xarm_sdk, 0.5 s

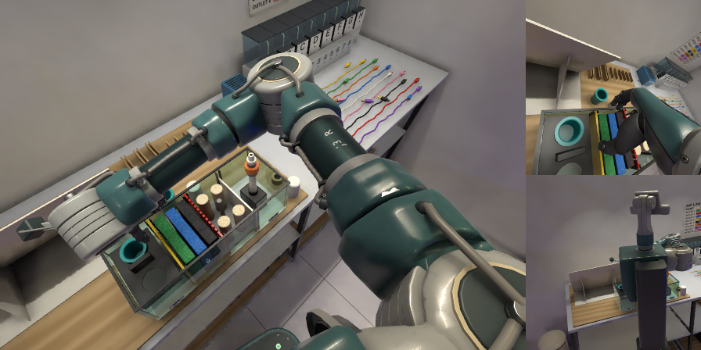R 452 67 204, -1 -1 -100, 94 -34 0, 72, tips 15 3 124, 23 91 125, 6 90 125, -10 40 65, -21 39 59. Base. Head -28 54. Camera 118 -36 710, 51 -27 -81, -47 -88 0
arm.set_servo_cartesian([451.6, 67.2, 204.1, -179.8, 0.7, 70.3])
arm.set_gripper_position(636)
arm.move_thumb(14.6, 3.4, 124.2)
arm.move_index(23.5, 90.6, 125.1)
arm.move_middle(6.4, 89.9, 124.8)
arm.move_ring(-9.8, 40.4, 65.2)
arm.move_little(-21.1, 39.0, 58.8)
base.move(0.0, 0.0, 0.0)
head.move(-28.1, 54.4)

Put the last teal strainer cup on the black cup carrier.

arm.set_servo_cartesian([481.0, 30.6, 207.3, -179.7, 0.7, 91.9])
arm.set_gripper_position(637)
arm.move_thumb(15.4, 3.5, 124.2)
arm.move_index(23.4, 90.7, 125.0)
arm.move_middle(6.4, 89.6, 124.8)
arm.move_ring(-9.9, 40.5, 65.2)
arm.move_little(-21.1, 39.0, 59.8)
base.move(-0.1, 0.0, 0.0)
